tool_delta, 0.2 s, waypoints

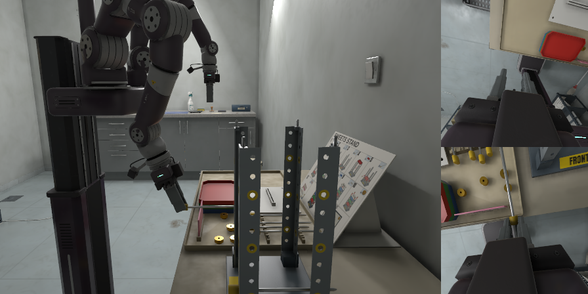R -113 318 762, 38 93 0, 0 0 -100, 16. L -49 57 1373, -1 100 0, 0 0 -100, 34. Base. Camera 444, 0 20 98, 100 1 0

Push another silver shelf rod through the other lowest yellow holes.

R457540477499499500484 L500500500500500500500 B500500500
